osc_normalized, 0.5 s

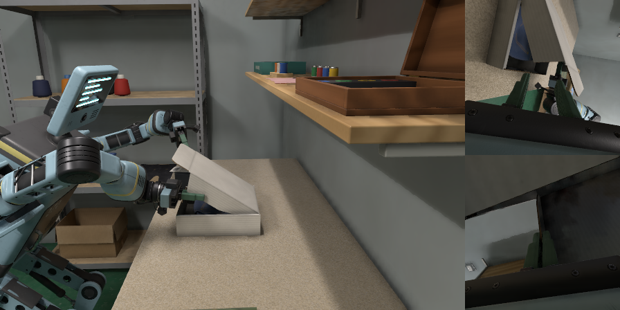R 643 -124 136, 99 -6 -10, 7 99 10, 3. L 566 169 213, 34 -79 -51, 4 -53 85, 42. Base. Camera 736 -1146 561, 1 96 -27, 100 -1 -1

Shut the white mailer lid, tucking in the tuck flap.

[0.000, 0.000, 0.000, 0.000, 0.000, 0.000, 0.90, 0.003, -0.009, 0.079, -0.361, 0.340, -0.218, 0.21, 0.000, 0.000, 0.000]
